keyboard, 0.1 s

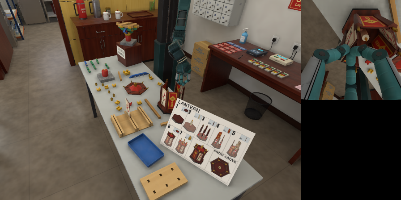R 224 661 1011, 3 100 2, -85 2 53, 0, tips 0 -11 154, 6 3 149, -6 3 148. Base. Camera 896, 1 62 78, 100 -2 0

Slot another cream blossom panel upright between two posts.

> f11 z11
